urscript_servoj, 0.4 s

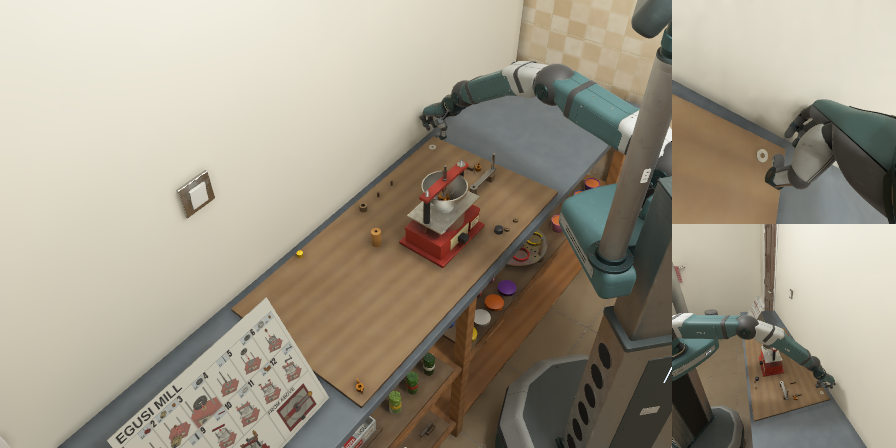R joints -25 78 49 15 0, 739 338 64, 0 0 -100, 90 43 0, 19, tips 17 23 106, 17 70 107, 6 44 74. Torso joints 739. Base. Camera -890 777 1378, 70 -4 -71, -14 -99 -8
servoj([-0.4418, 1.3603, 0.8621, 0.2702, -0.0013])
rq_move(205)
set_thumb([0.017, 0.023, 0.106])
set_index([0.017, 0.070, 0.107])
set_middle([0.006, 0.044, 0.074])
set_torso([0.739])
set_base([0.000, 0.000, 0.0000])

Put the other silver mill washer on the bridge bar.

servoj([-0.4428, 1.4934, 0.7318, 0.2673, -0.0006])
set_index([0.017, 0.071, 0.107])
set_middle([0.006, 0.044, 0.073])
set_base([0.000, 0.000, -0.0001])
